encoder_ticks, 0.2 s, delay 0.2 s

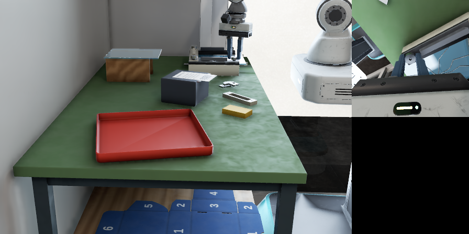R joints 10 14 141 0 26 102, 380 -55 72, 0 0 -100, 93 -36 0, 24. Torso joints 484. Base. Camera 428 1509 402, 10 -93 -34, -99 -11 0
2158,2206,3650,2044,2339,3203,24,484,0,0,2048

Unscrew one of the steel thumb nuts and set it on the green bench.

2160,2207,3648,2051,2341,2559,18,484,0,0,2048
